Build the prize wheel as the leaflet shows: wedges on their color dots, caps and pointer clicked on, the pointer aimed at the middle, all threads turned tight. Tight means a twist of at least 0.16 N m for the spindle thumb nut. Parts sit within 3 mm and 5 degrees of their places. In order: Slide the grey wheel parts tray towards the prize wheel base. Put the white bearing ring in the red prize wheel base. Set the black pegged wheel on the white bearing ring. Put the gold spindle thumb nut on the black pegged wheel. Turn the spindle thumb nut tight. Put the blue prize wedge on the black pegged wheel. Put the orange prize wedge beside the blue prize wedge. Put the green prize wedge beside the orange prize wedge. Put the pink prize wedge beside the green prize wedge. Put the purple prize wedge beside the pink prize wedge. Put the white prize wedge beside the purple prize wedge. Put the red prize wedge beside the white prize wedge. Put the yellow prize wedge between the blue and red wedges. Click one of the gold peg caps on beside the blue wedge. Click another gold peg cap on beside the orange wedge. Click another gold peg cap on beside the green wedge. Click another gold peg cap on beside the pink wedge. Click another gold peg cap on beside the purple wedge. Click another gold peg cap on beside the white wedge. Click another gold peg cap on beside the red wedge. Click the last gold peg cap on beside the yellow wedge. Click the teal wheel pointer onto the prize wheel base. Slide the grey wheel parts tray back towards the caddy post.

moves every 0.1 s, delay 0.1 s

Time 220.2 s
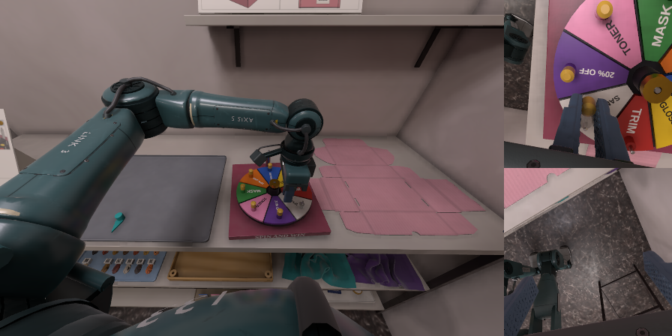C540 R617561280500600501596500473110e629513206 L526586325500600500504500600014e449527327 E516540

L523507504
L514507502
L507504501
hold
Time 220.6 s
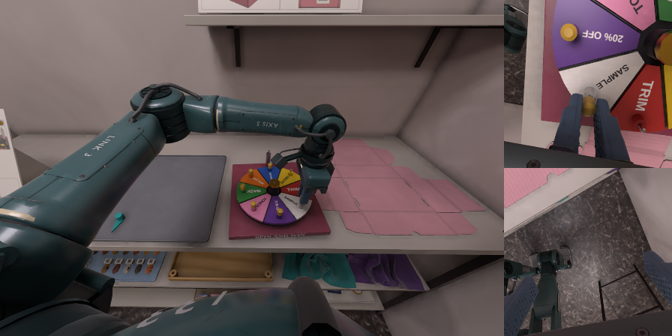C540 R617561280500600501596500473110e629513206 L535589326500600500504500600014e460529326 E516540

hold
hold
L500501501
L501503501
L502505501
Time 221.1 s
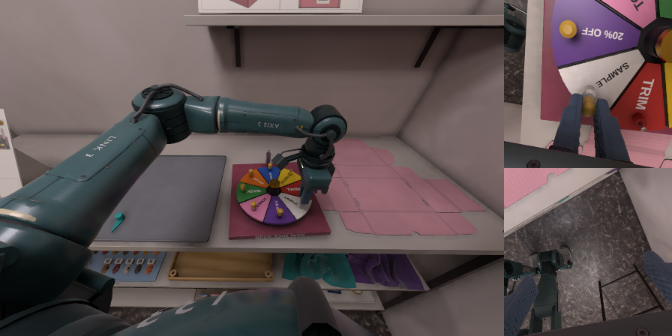C540 R617561280500600501596500473110e629513206 L535589326500600500504500600014e460529326 E516540

L501505501
L500506501
L500506500
L500506500
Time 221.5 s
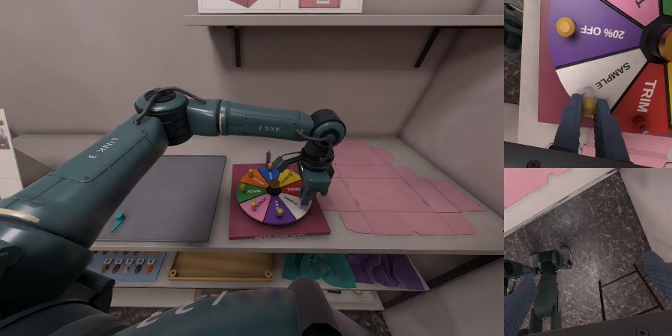C540 R617561280500600501596500473110e629513206 L536592326500600500504500600014e461530326 E516540

L500506500
L500506500
L500506500
L500506500
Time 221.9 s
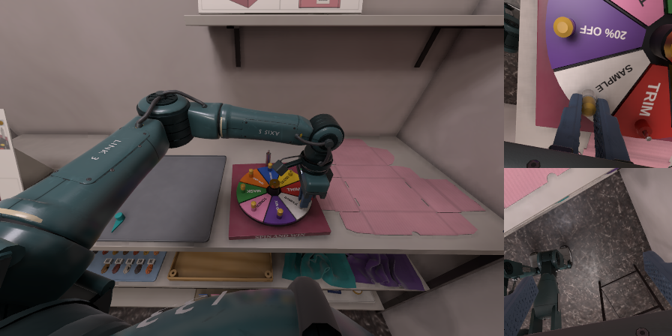C540 R617561280500600501596500473110e629513206 L536594326500600500504500600014e461531326 E516540

L500507500
L499510500
L499512500
L499513500
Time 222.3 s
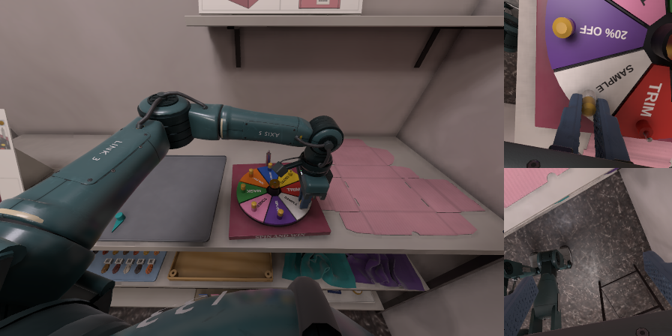C539 R617561280500600501596500473110e629513206 L536594327501600501504499600014e461532326 E516540

L500501501500500500500
hold
hold
hold
hold
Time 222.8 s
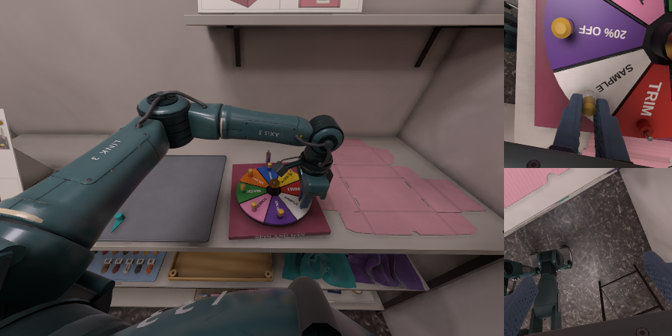C540 R617561280500600501596500473110e629513206 L536594326501600501504499600014e461532326 E516540

L499501500499500500500
L500500500500500500500
hold
hold
